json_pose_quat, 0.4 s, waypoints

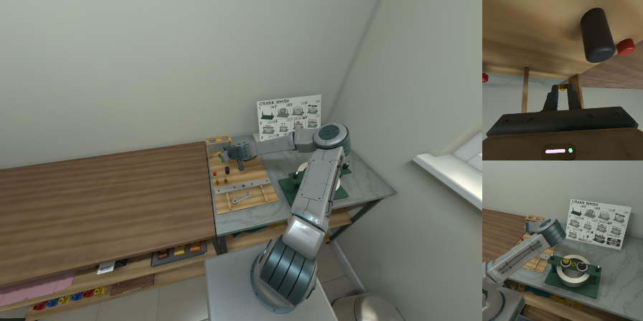R 672 73 64, 68 39 -62, -50 87 0, 17. Base. Head -14 46. Camera 2 130 697, 68 -17 -72, -25 -97 0
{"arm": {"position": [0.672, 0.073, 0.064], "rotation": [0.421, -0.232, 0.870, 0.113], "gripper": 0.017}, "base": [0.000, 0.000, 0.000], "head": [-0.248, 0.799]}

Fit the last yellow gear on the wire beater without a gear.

{"arm": {"position": [0.581, -0.049, 0.126], "rotation": [0.422, -0.200, 0.879, 0.100], "gripper": 0.012}}
